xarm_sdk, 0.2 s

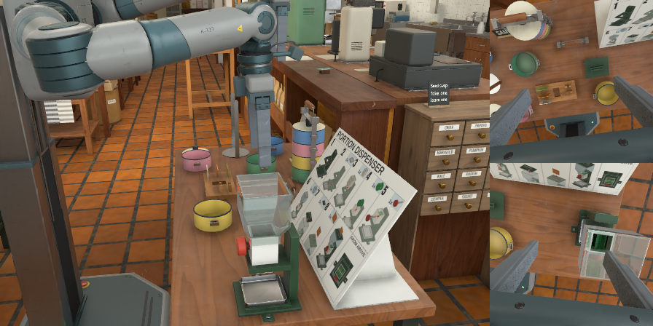R 551 -509 313, 5 0 -100, 1 -100 0, 101. L 663 -103 458, 0 0 -100, 0 -100 0, 128. Base. Camera 418 -1348 624, 11 92 -37, 99 -12 -2
right.set_servo_cartesian([550.9, -509.2, 313.3, -179.9, -2.6, 0.4])
right.set_gripper_position(673)
left.set_servo_cartesian([662.8, -103.1, 458.1, -179.8, 0.2, 0.1])
left.set_gripper_position(850)
base.move(0.0, 0.0, 0.0)

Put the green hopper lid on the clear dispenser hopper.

right.set_servo_cartesian([557.5, -437.2, 307.9, -179.6, -5.1, 0.4])
left.set_servo_cartesian([662.8, -103.3, 458.3, -179.9, 0.1, 0.1])
base.move(0.0, -0.1, 0.0)
